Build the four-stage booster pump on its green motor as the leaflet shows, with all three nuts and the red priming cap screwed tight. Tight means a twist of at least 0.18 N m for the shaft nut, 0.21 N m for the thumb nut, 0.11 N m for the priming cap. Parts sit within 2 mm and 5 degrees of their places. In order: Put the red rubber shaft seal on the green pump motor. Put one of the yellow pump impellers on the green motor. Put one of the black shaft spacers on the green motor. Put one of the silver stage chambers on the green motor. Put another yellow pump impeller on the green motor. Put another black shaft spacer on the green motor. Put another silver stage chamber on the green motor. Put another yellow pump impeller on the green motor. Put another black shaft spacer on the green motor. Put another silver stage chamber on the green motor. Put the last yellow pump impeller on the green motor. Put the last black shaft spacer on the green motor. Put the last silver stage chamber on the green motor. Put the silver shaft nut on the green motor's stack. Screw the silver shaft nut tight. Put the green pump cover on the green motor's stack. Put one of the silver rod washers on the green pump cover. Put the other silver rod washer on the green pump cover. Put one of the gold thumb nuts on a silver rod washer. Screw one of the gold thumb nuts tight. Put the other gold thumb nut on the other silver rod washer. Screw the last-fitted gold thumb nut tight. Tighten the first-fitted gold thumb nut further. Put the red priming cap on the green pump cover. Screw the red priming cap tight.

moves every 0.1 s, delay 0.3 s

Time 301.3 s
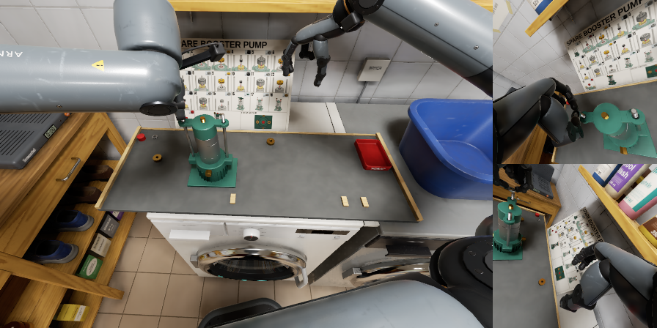C551 R534572374501600500427500568067t516505624i527588625m506589625r487541567e609550294 L460579347501600500548500412005t518470608i525442609m506455565r487458558e394524275 E488552

L500500501
L500500501
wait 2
L500503502501499501500
L500505504
L500504504
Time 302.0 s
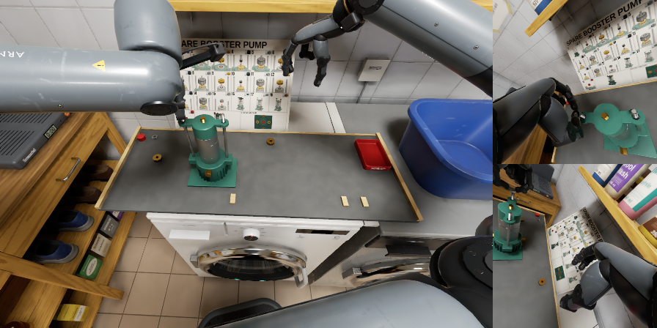C551 R534572374500600500427500568067t516505624i527588625m506589625r487541567e609550294 L460579347501600500548500412005t518470608i525442609m506455565r487458558e394524275 E488552

L500502502
L499503500
L499506499
L499510500
L499512501
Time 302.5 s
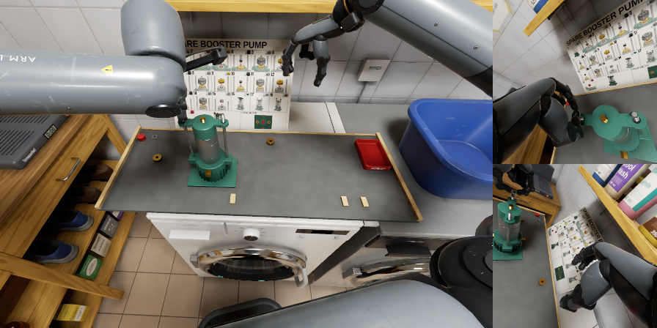C551 R534572374500600500427500568067t516505624i527588625m506589625r487541567e609550294 L460580349500600501548501412005t518470608i525442609m506455565r487458558e395525276 E488552

L499510500
L499507500
L499504500499501499500e500498499
L500503500
L500502500500500500500
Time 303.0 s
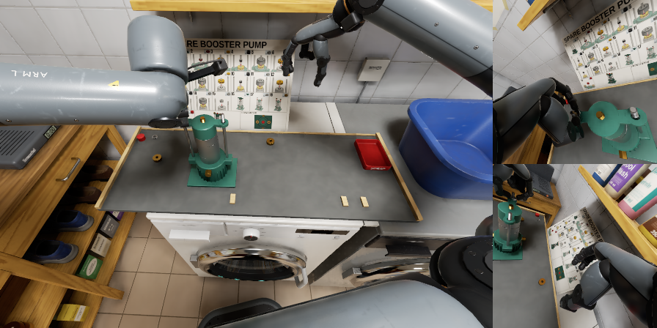C551 R534572374500600500427500568067t516505624i527588625m506589625r487541567e609550294 L460585349500600501548501413005t518471608i525442609m506455565r487458558e395527277 E488552

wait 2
Lt500498499i500502499
Lt501500500i500501500
Lt500501500i500499500
Lt500502500i500498500
Lt500503500i500497500
Lt500504500i500496500
Lt500509501i501490500m500501504r500501503
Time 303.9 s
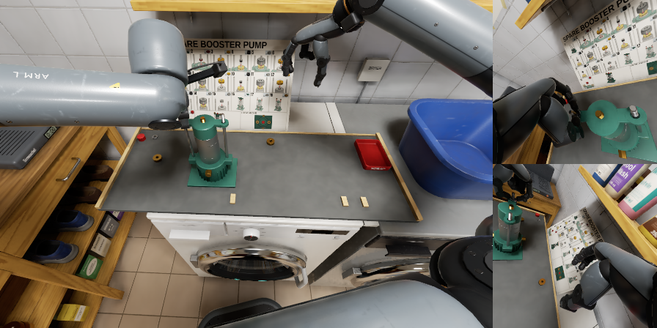C551 R534572374500600500427500568067t516505624i527588625m506589625r487541567e609550294 L460586349500600500548500412006t518471608i525442609m506455565r487458558e395527277 E488552

Lt499509500i501490500m500501506r500501505
Li501493500m500501507r500501505
Lt499500500m500500505r500501505
L499493501t500496500m500500504r500501504
L497481502500499500500r500501503
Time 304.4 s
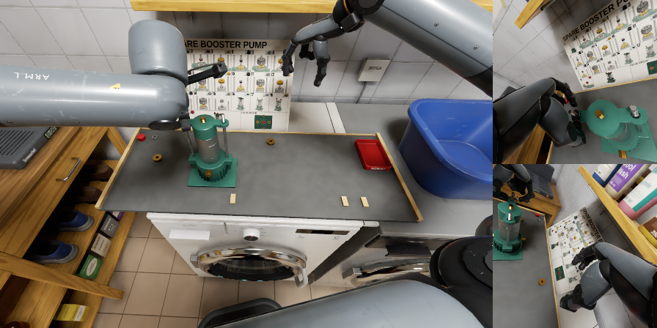C551 R534572374501600500427500568067t516505624i527588625m506589625r487541567e609550294 L460586349500600500548500412019t518480608i526432609m506456568r487459560e395527277 E488552

L489480509500498499500r500500502
L476491520500497499500
L467507528500495500500
L464520530500494500500
L465528529500494500500e498514504
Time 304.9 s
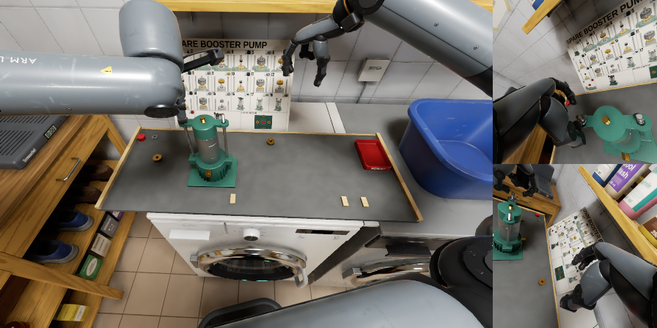C551 R534572374500600500427500568067t516505624i527588625m506589625r487541567e609550294 L458581350501600500549500413018t517478608i526430609m506456574r487460566e394525276 E488552

L467531528501493500500e501512506
L468533527501493500500
L469535526501493500500
L469537525500493501500
L470537525501493501500
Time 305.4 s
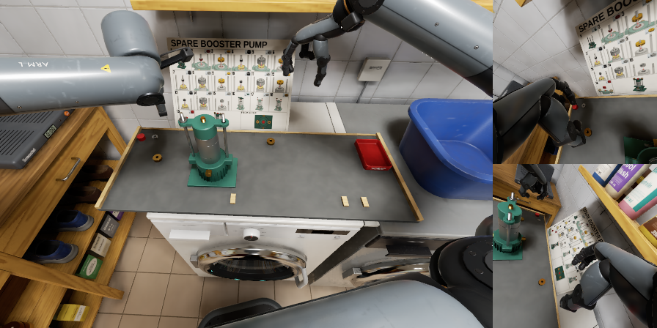C551 R534572374501600500427500568067t516505624i527588625m506589625r487541567e609550294 L440591366501600500558499419018t518478608i526430609m506456575r487460567e393531277 E488552

L472539524501493501500
L474541522501494500500e510523513
L478541519501495500500e511522512
L484541514501496500500e510522510
L491538508e509521507
